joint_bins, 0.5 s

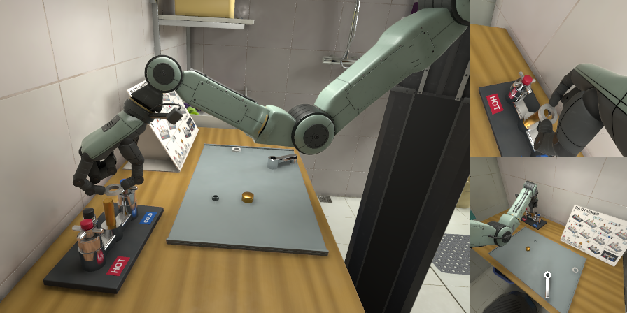R joints 38 39 77 12 -81 -19, 685 -388 129, 0 0 -100, 96 -29 0, 16, tips 23 32 129, 23 80 131, 8 54 76, -14 52 68. Torso joints 640. Base. Camera 896 143 456, -67 -62 -41, -69 72 5

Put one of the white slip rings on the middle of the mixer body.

127 132 114 128 138 127 3 128 128 128 128 128 128 128 128 128 128 128 128 128 128 128 128
